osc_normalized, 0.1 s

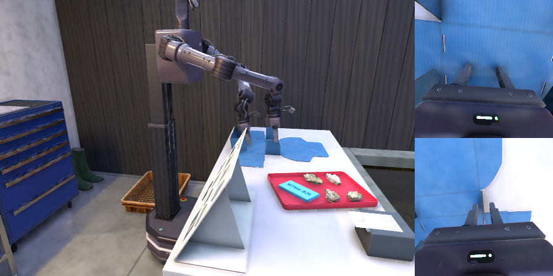R 588 -88 895, 14 1 -99, 10 -100 0, 26. L 425 66 817, 26 3 -97, 10 -100 0, 59. Base. Camera 653 -1456 1342, -29 90 -31, 95 30 -2

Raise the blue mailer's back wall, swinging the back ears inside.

[0.005, 0.001, -0.043, 0.000, 0.000, 0.000, 0.53, 0.000, 0.000, 0.000, 0.000, 0.000, 0.000, -0.09, 0.000, 0.000, 0.000]
